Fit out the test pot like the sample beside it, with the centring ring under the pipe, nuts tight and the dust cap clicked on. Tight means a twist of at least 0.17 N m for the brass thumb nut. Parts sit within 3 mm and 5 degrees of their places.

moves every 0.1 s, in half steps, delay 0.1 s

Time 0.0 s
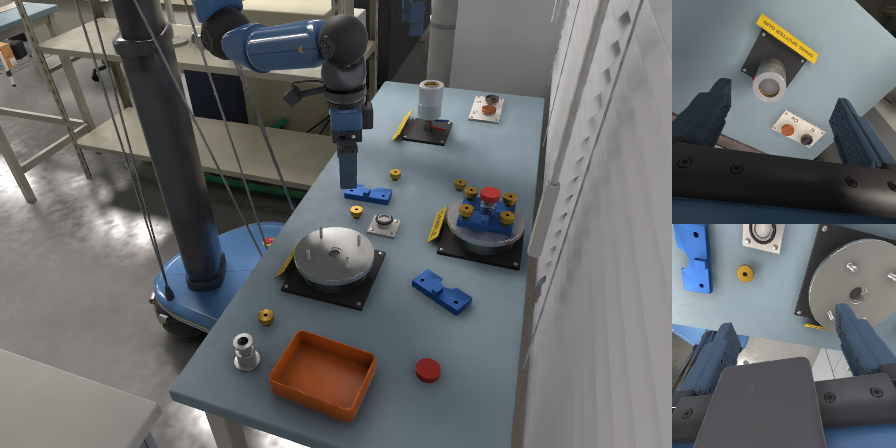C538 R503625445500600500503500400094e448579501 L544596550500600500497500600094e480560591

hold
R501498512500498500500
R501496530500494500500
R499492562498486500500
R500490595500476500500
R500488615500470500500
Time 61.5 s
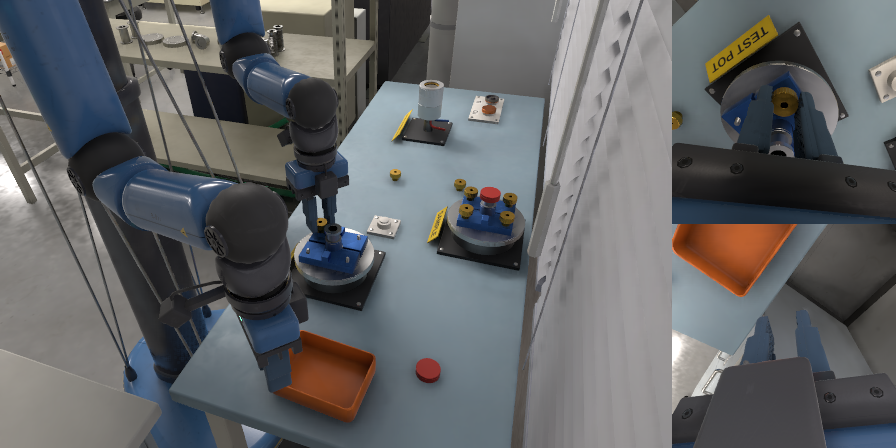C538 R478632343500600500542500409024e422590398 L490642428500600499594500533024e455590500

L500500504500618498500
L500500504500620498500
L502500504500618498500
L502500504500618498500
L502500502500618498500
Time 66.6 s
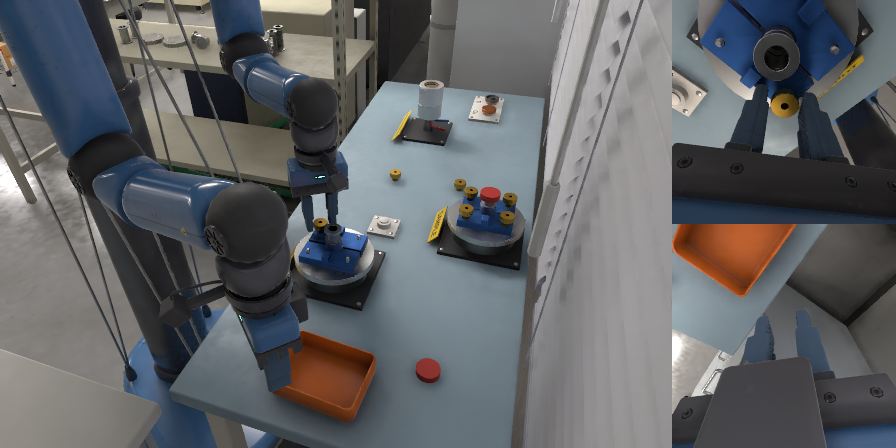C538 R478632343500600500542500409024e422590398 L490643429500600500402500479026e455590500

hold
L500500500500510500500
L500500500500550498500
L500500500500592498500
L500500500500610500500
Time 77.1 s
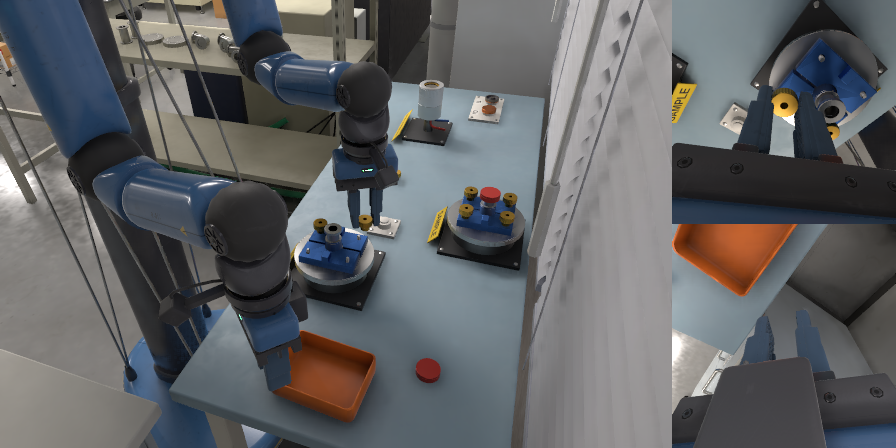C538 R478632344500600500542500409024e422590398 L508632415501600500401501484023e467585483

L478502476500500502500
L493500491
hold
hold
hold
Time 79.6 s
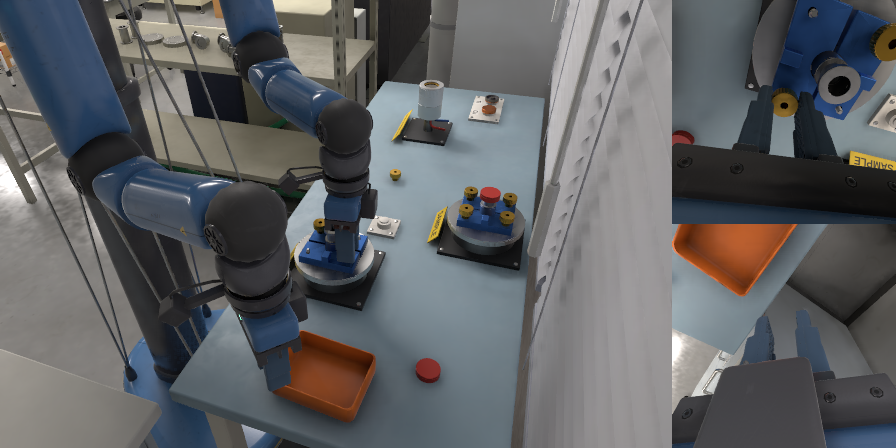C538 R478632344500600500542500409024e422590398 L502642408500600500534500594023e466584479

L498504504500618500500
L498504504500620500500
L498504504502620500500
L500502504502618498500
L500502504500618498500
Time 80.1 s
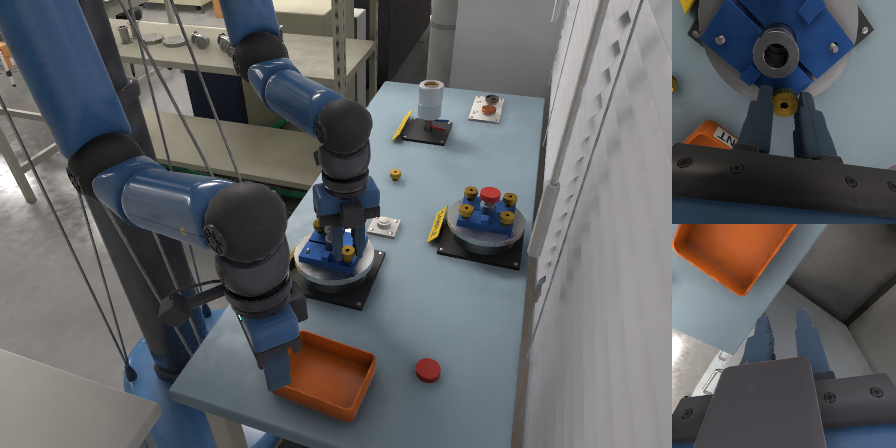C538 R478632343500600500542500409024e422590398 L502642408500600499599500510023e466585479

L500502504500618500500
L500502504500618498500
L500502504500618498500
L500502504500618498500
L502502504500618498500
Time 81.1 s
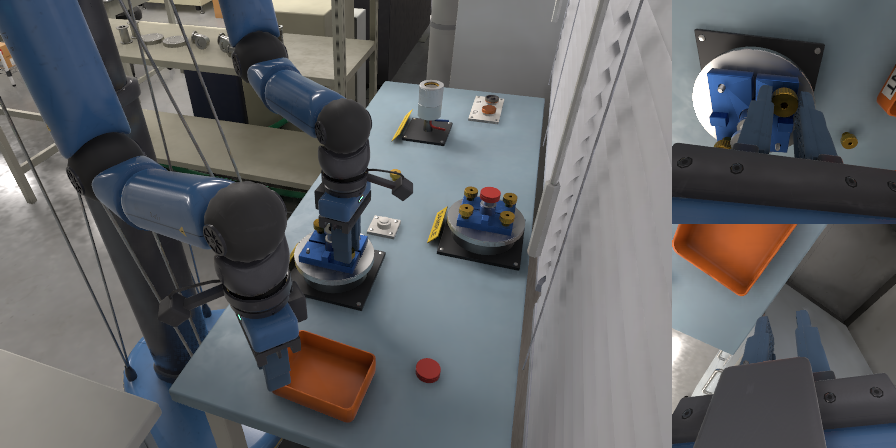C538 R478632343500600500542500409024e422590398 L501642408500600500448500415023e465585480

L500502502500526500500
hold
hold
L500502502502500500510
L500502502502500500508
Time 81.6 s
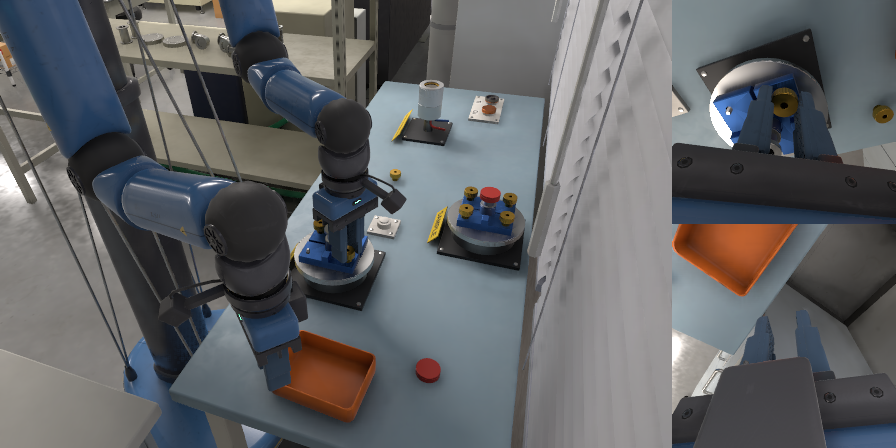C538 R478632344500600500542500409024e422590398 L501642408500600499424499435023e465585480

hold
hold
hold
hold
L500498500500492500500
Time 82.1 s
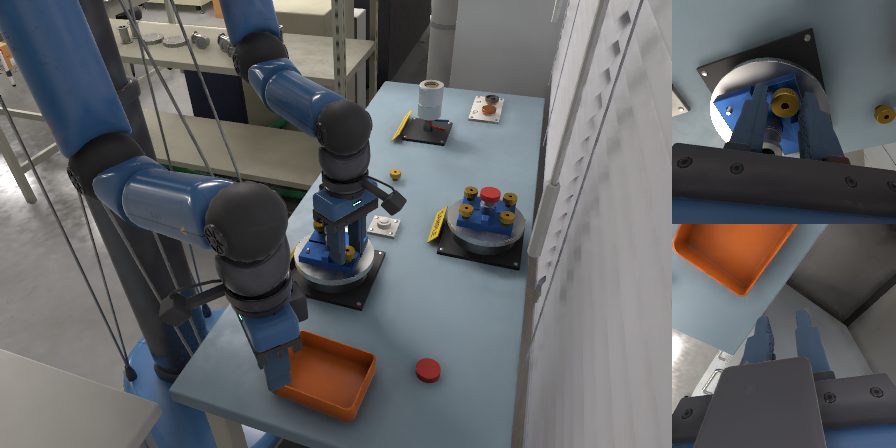C538 R478632344500600500542500409024e422590398 L501643408500600500424500435031e465585480

L500498500500450500500
L500500500500406500500
L500500500500386500500
L500500500500382500500
L500498500500382500500
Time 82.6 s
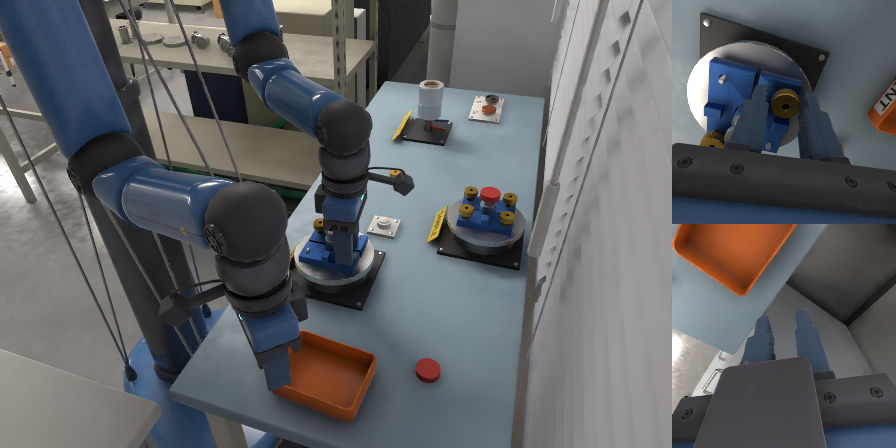C538 R478632344500600500542500409024e422590398 L502642408500600500485500401031e465585480

L500498500500382500500
L500500500500382500500
L500500500500384500500
L500500500500382500500
L500498500500382500500
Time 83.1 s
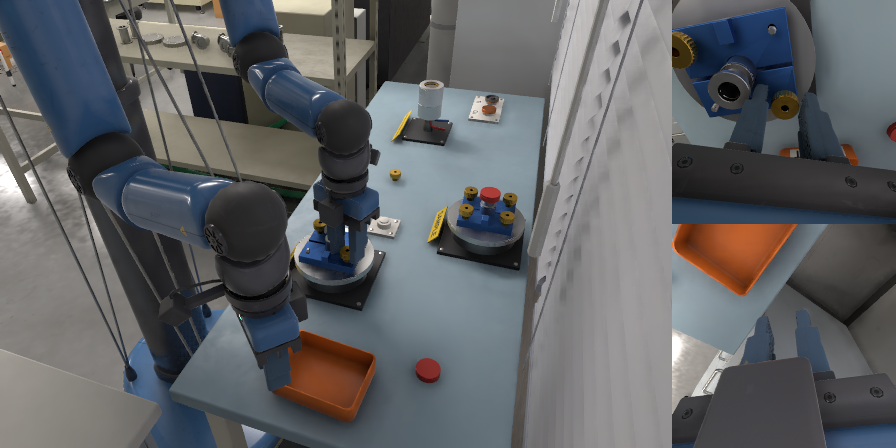C538 R478632344500600500542500409024e422590398 L502642408500600500582500443031e465585480

L500498500500382500500
L500500500500382500500
L500500500500382502500
L500500500500382502500
L500498500500382500500
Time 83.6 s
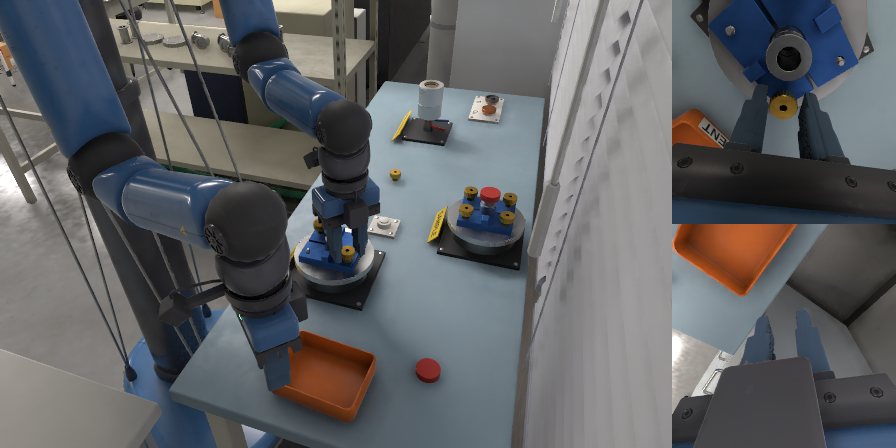C538 R478632344500600500542500409024e422590398 L502642408500600500587500550031e465585480

L500498500500382500500
L498500500500382500500
L498500500500382500500
L500500500500382500500
L500498500500382500500
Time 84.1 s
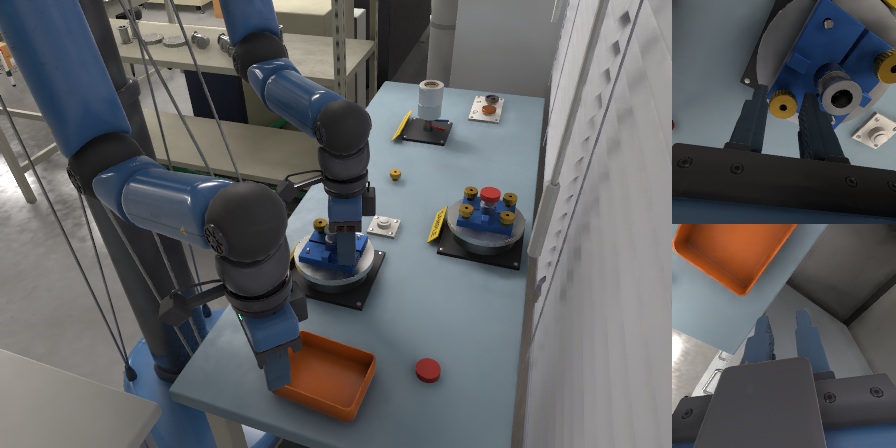C538 R478632344500600500542500409024e422590398 L501642408500600500493500600031e465585479

L500498500500382500500
L500500500498390500469
L500500500498432500500
L500500500500478500500
hold
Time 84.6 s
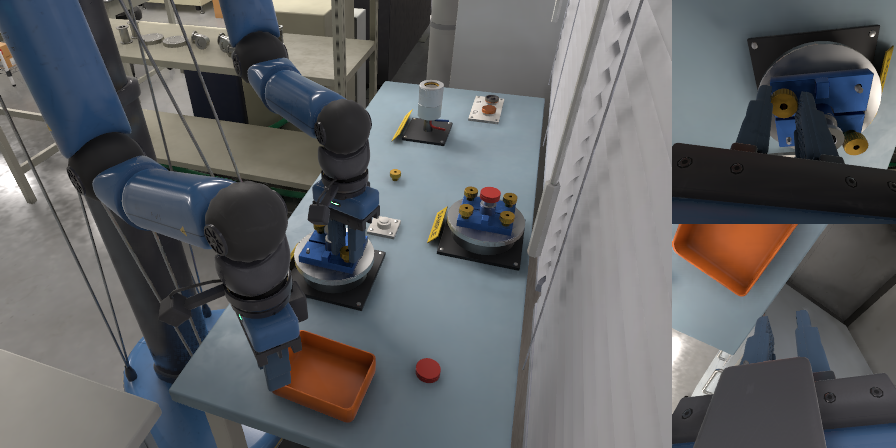C538 R478632344500600500542500409024e422590398 L502642408500600500420500559024e465585480

L500500500500508500500
L500500500500550500500
L500500500500594500500
L500500500500614500500
L500500500500618500500
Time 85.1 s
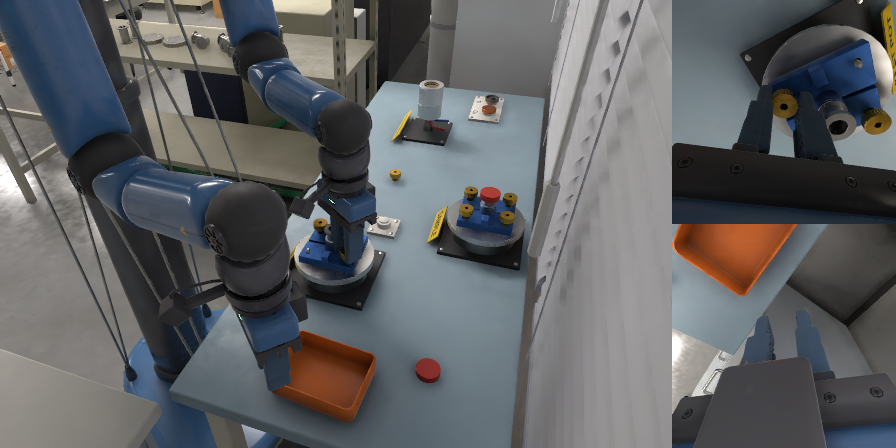C538 R478632344500600500542500409024e422590398 L502642408500600500456500590023e465585480

L500500500500618500500
L500500500500618500500
L500500502500618498500
L500500502500618498500
L500500502500618500500
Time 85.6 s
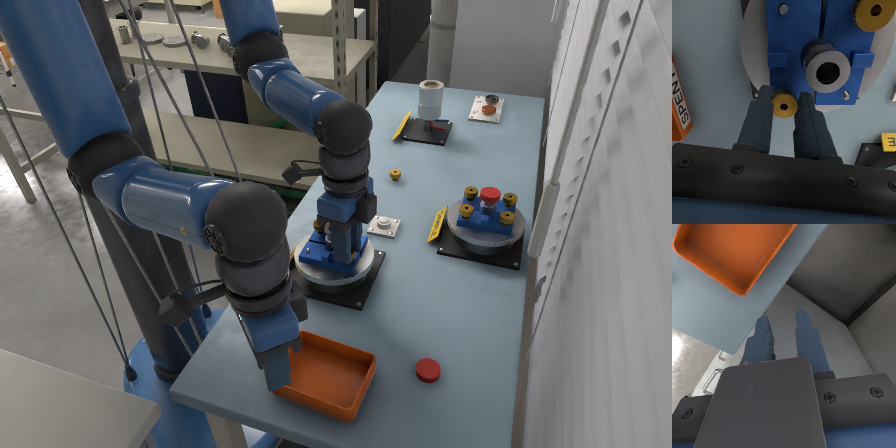C538 R478632343500600500542500409024e422590398 L502642408500600500562500579023e465585480

L500500502500618500500
L500500502500618498500
L500500500500618498500
L500500502502618498500
L500500502500618498500
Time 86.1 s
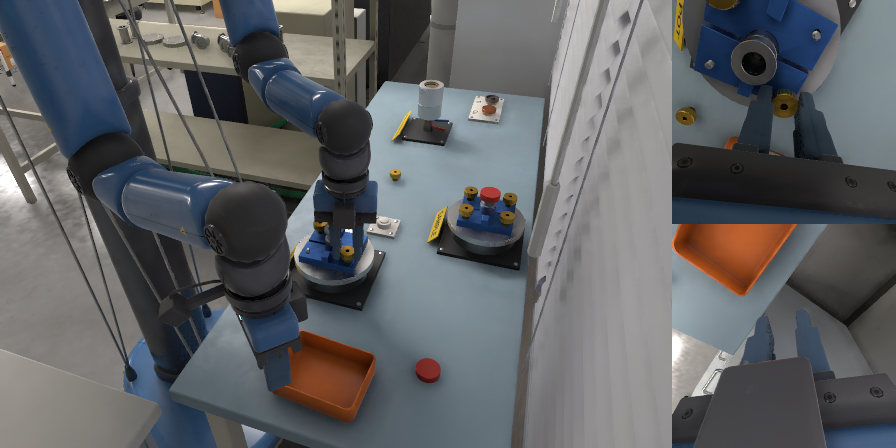C538 R478632343500600500542500409024e422590398 L502642408500600500598500479023e466585480

L500500502500618498500
L500500502500618498500
L500500502500618498500
L500500500500618500500
L500500500500618500500
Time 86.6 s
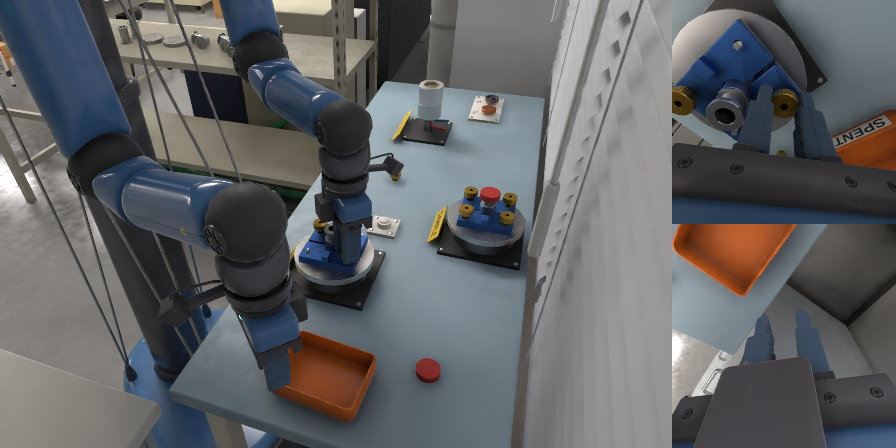C538 R478632343500600500542500409024e422590398 L502642408500600500523500403023e466585479

L500500500500618498500
L500500500500618498500
L500500500500610500510
L500500502500568500507
L500500500500524500500
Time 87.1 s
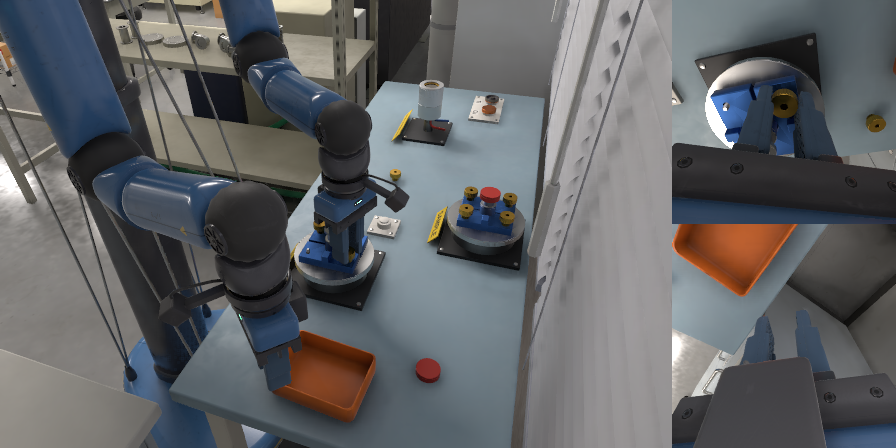C538 R478632344500600500542500409024e422590398 L502642408500600500427500432023e466585479

hold
L500498500500490500500
L500500502500450500500
L500500500500406500500
L500500500500386500500
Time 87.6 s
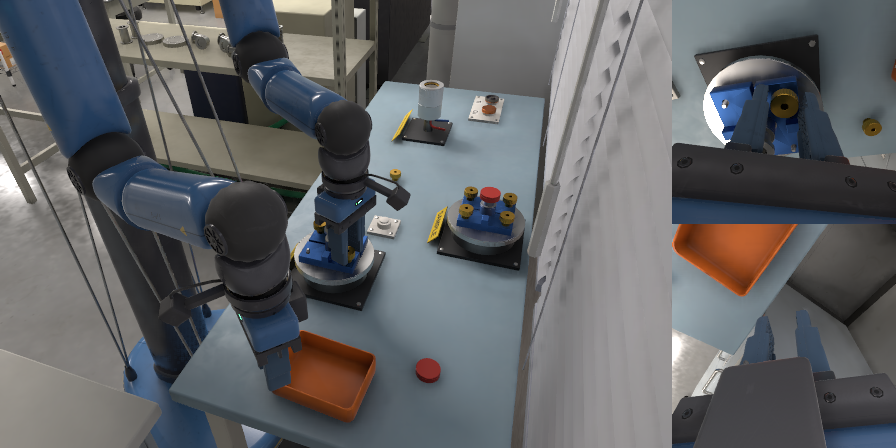C538 R478632344500600500542500409024e422590398 L502643408500600500443500418030e466585479

L500498500500382500500
L500500500500382500500
L500500500500382500500
L500498500500382500500
L500498500500382500500
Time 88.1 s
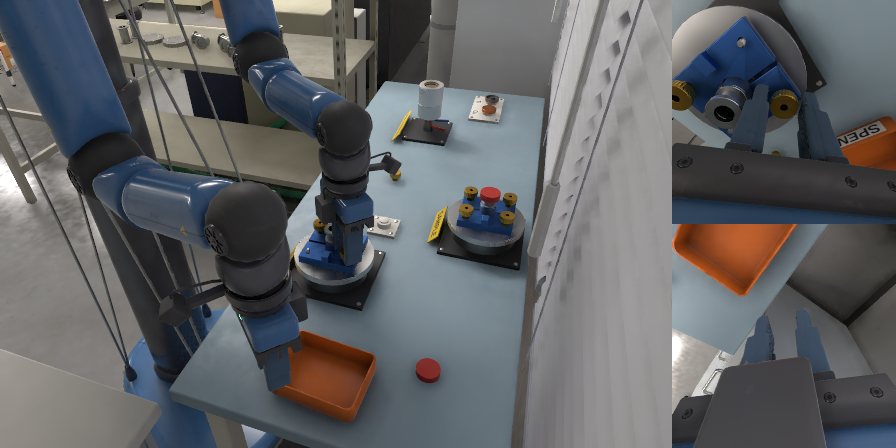C538 R478632344500600500542500409024e422590398 L502642408500600500550500413030e466585479

L498500500500382500500
L498500500500382500500
L500500502500382500500
L500500500500382500500
L500500500500382500500
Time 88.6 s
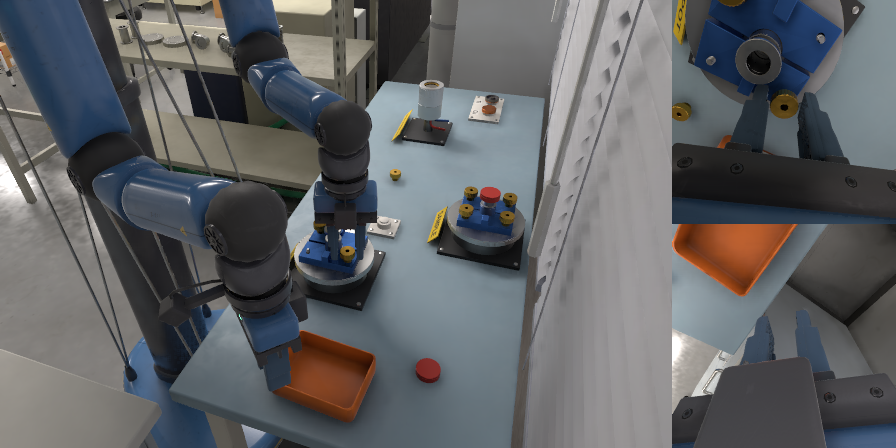C538 R478632344500600500542500409024e422590398 L502642408500600500600500507030e466585479

L500498500500382500500
L500498500500382500500
L500500500498382500500
L500500500498384500500
L500500502500384500500
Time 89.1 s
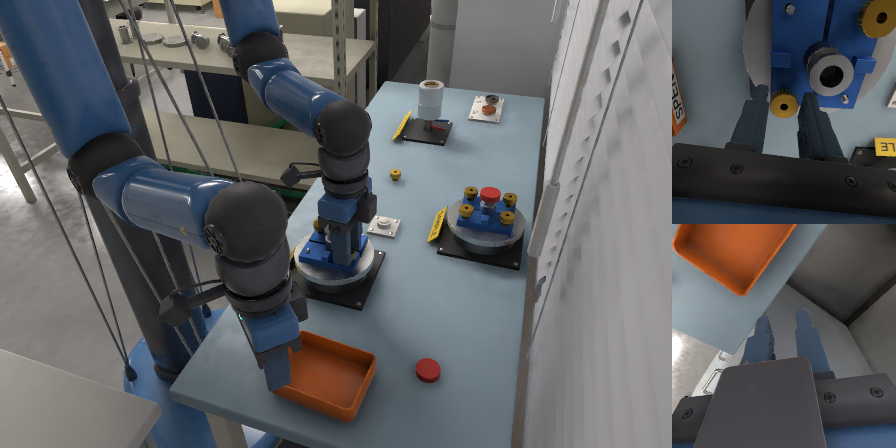C538 R478632343500600500542500409024e422590398 L502643408500600500537500593030e465585479

L500498500500382502500
L500500500500382502500
L500500500500382500500
L500500500500390500500
L498500500500432500500
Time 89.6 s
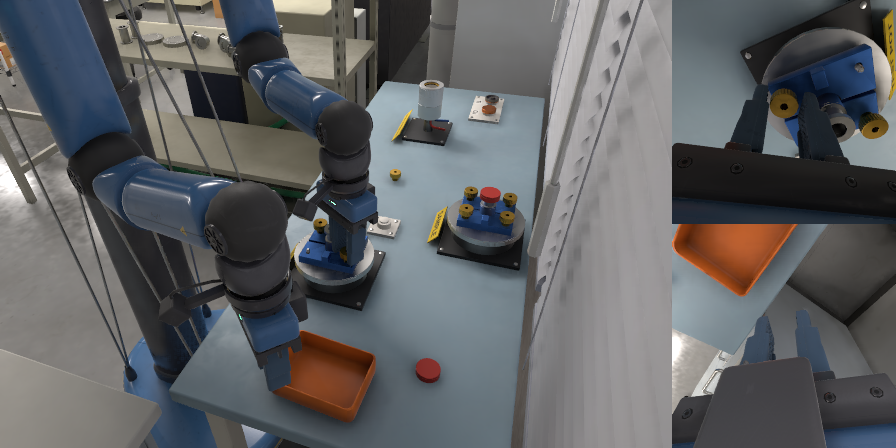C538 R478632344500600500542500409024e422590398 L502642408500600500433500574030e466585479

L500498500500476500500
L500498500
hold
L500500502500500500469
hold
L500500500
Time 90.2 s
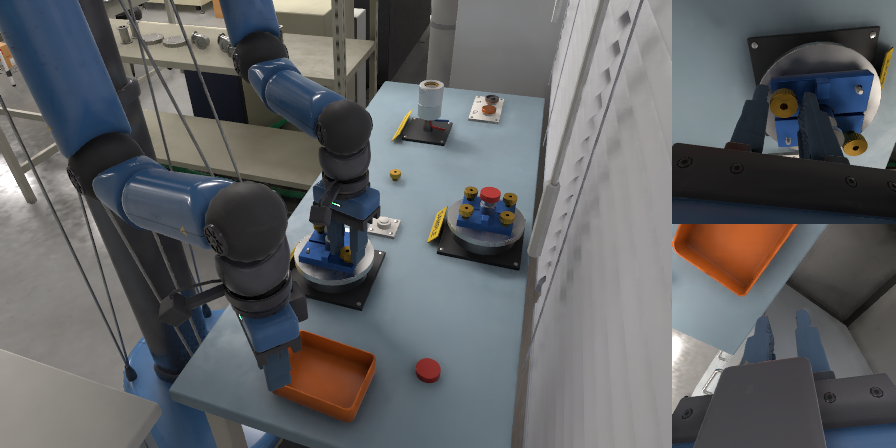C538 R478632344500600500542500409024e422590398 L502642408500600500419500559030e466585479

hold
hold
hold
L498500500500508500500
L498500500500550500500
L498500500500594500500
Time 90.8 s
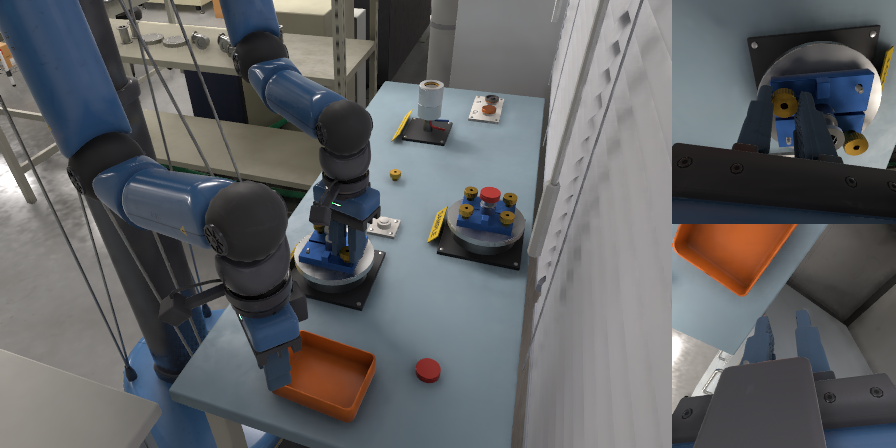C538 R478632344500600500542500409024e422590398 L502642408500600500421500561024e466585479

L498500500500614500500
L498500500500618500500
L498500500500620500500
L498500500500618500500
L498500502500618500500
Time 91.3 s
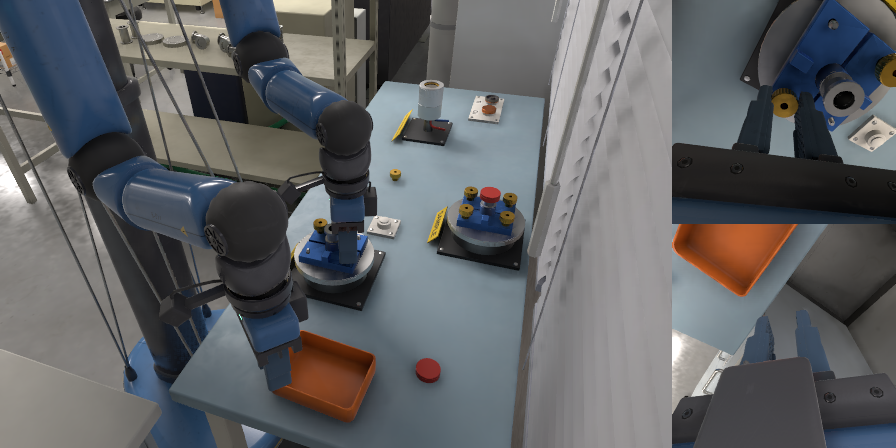C538 R478632344500600500542500409024e422590398 L502642408500600500511500599024e466584479

L498500502500618500500
L498500502500618500500
L498498502500618500500
L498498502500618500500
L500498502500618500500
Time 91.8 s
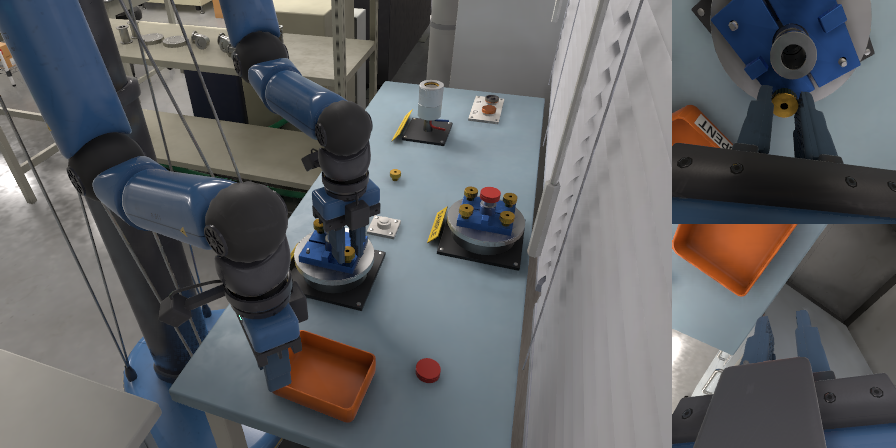C538 R478632343500600500542500409024e422590398 L502642408500600500594500533024e466585479

L500498502500618500500
L500498502500616500500
L500498502500618500500
L500498502500618500500
L500498502500618500500
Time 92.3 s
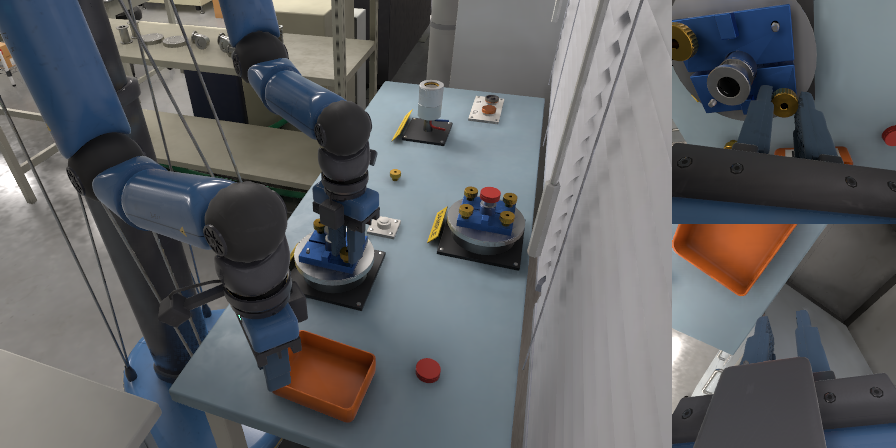C538 R478632343500600500542500409024e422590398 L502643408500600500571500430024e466585479

L500498502500618500500
L502498502500618500500
L502498500500618500500
L502498500500618500500
L502498500500610500510
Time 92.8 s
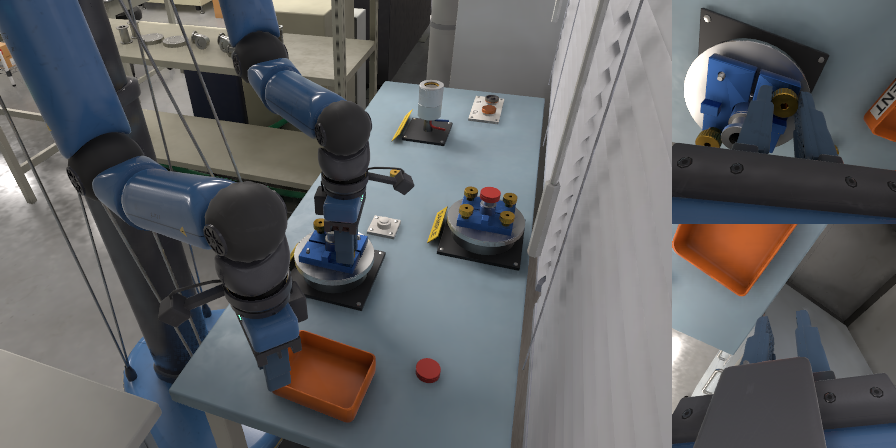C538 R478632343500600500542500409024e422590398 L501643408500600500468500405024e466585479

L500498500500568500507
L500498500500524500500
hold
hold
hold
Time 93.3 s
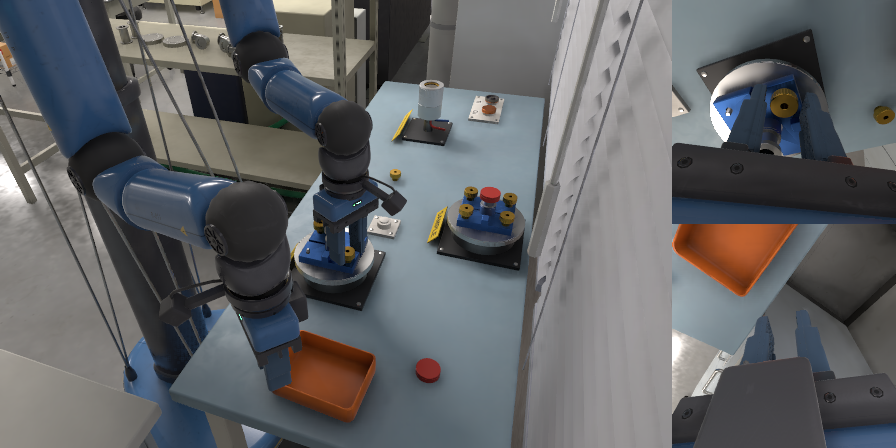C538 R478632344500600500542500409024e422590398 L502642408500600500424500435034e466585479

L500500500500492500500
L500500500500450500500
L500500500500406500500
L500500500500386500500
L500500500500382500500
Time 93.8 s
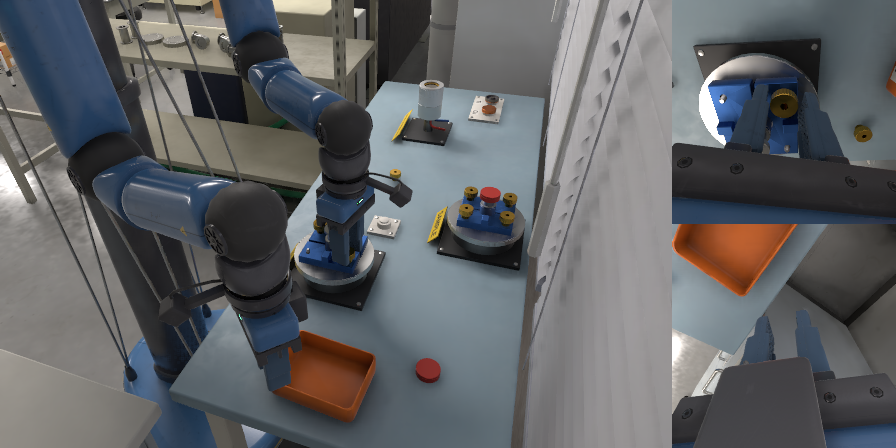C538 R478632344500600500542500409024e422590398 L502642408500600500453500412031e466584479

L500498502500382500500
L500498502500382500500
L500500500500382500500
L500500500500382500500
L498500500500382500500
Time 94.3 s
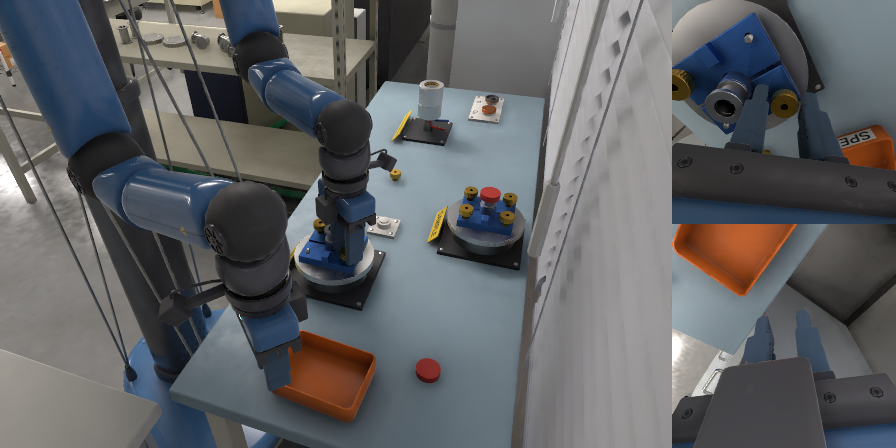C538 R478632344500600500542500409024e422590398 L502642408500600500559500419031e466585479

L498500500500382500500
L500498500500382500500
L500498500500382500500
L500500500500382500500
L500500500500382500500
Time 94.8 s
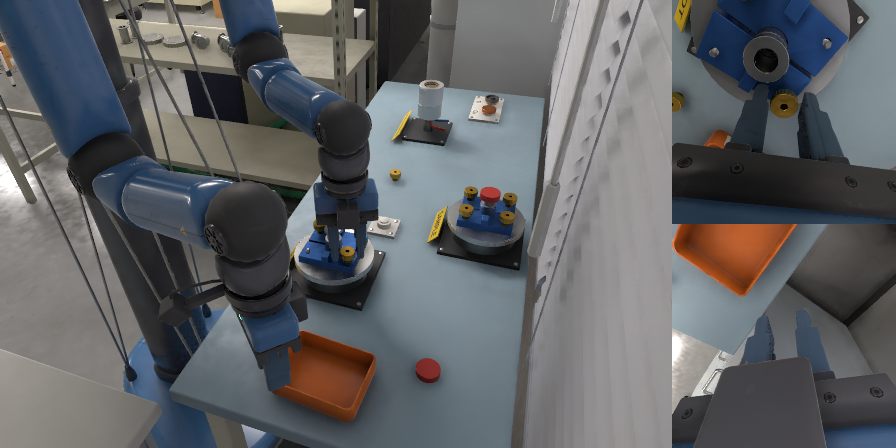C538 R478632344500600500542500409024e422590398 L502642408500600500598500518031e465585479

L500500500500384500500
L500500500498382500500
L500498500498382500500
L500498502500382502500
L500500500500382502500
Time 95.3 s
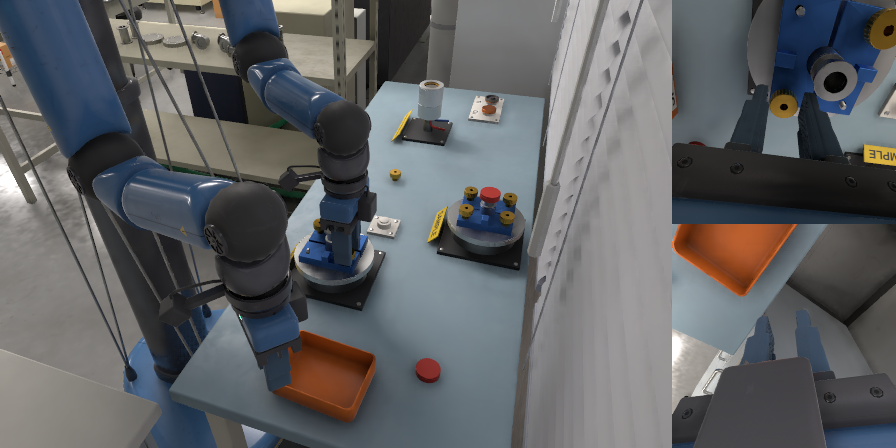C538 R478632344500600500542500409024e422590398 L502642408501600500526500597031e465585480

L500500500500382500500
L500500500500382500500
L500500500500390500469
L500500500500432500500
hold
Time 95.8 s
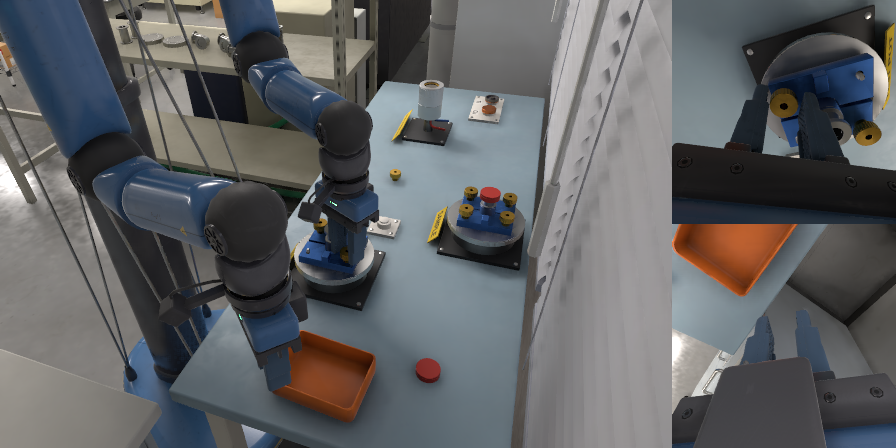C538 R478632344500600500542500409024e422590398 L502643408500600500426500567031e466585479

L498498500500496500500
hold
hold
L500498500500510500500
L500498500500552500500
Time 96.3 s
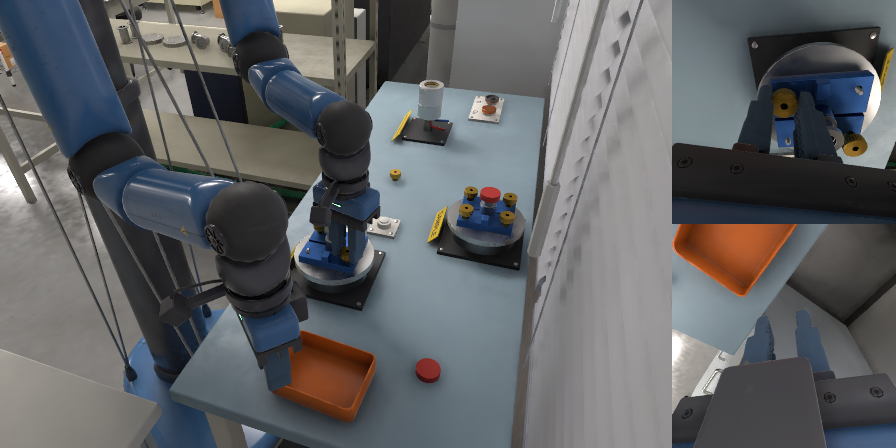C538 R478632344500600500542500409024e422590398 L502642408500600500419500559023e466585479

L500498500500594500500
L500500500500614500500
L500500500500618500500
L500500500500616500500
L500500500500616500500
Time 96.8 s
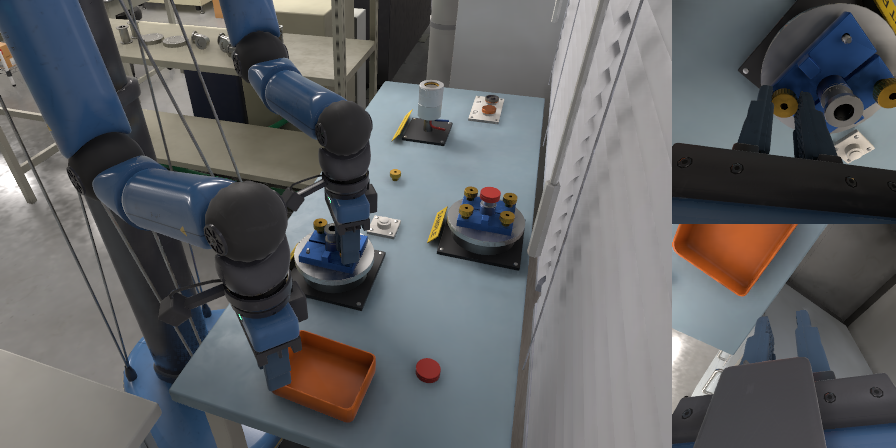C538 R478632344500600500542500409024e422590398 L502643408500600500488500599023e466584479

L500500500500618500500
L500500502500618500500
L500500502500618500500
L500500502500618500500
L500500502500618500500
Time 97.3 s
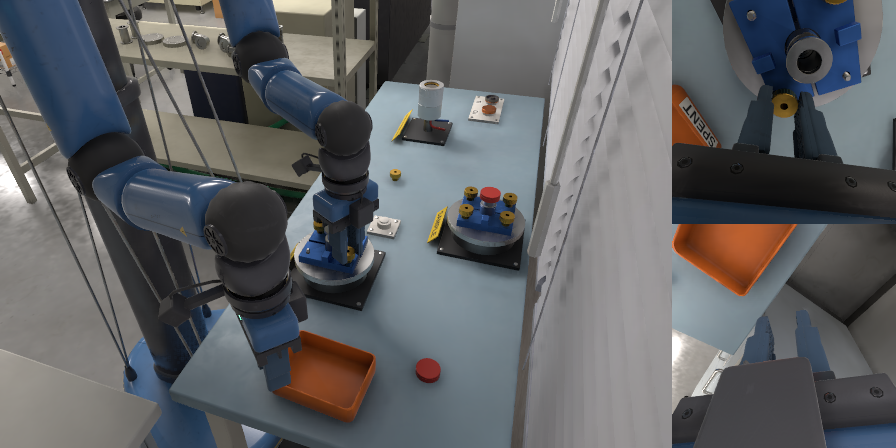C538 R478632343500600500542500409024e422590398 L502643408500600500584500554023e466585479

L500500502500618500500
L500500502500618500500
L500500502500618500500
L500500502500618500500
L500500502500618500500
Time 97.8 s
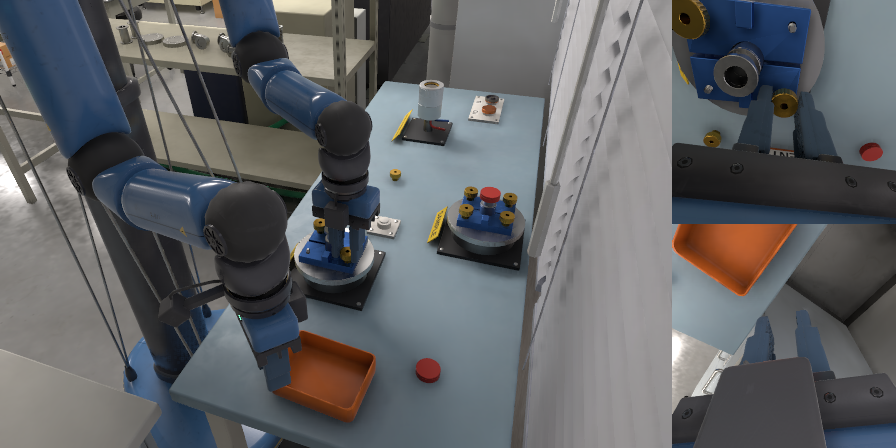C538 R478632343500600500542500409024e422590398 L502643408500600500585500447023e466585479

L500500502500618500500
L500500502500618500500
L500500500500618500500
L500500500500618500500
L500500500500618500500
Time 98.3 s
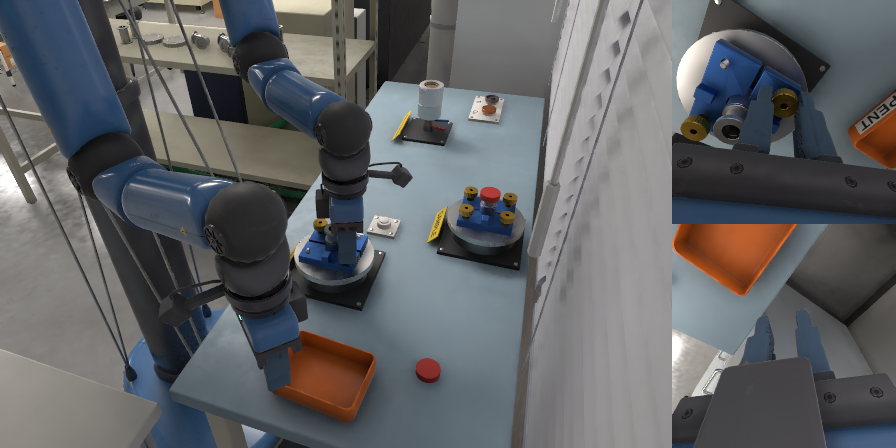C538 R478632343500600500542500409024e422590398 L502643408500600500489500401023e466585479

L500500500500610500500
L500500500500568500500
L500500500500524500500
hold
hold
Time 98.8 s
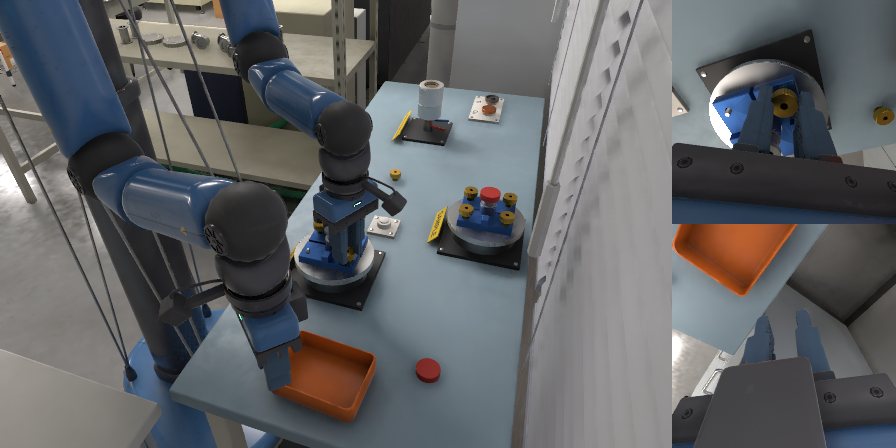C538 R478632344500600500542500409024e422590398 L502643408500600500424500435023e466584479

L500500500500498500510
L500500500500500500508
hold
hold
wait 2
L500498500500490500500
